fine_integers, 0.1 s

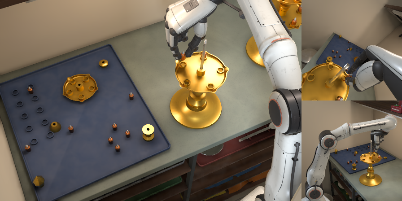R 566 -63 240, -3 7 -100, 37 93 6, 3, tips 21 47 177, 23 79 178, 9 65 89, -14 61 80, -31 60 72. Base. Camera -40 506 1182, 46 -34 -82, -60 -80 -1
56599,-6311,24042,-5792,-30426,-1037,310,2109,4749,17651,2307,7915,17846,933,6461,8937,-1420,6057,7969,-3106,5951,7247,0,0,0

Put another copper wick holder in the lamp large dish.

56629,-6331,24111,-5830,-30495,-1054,13,2239,5956,17299,2491,6750,17431,930,6455,8913,-1441,6098,7941,-3031,5899,7291,-10,14,4
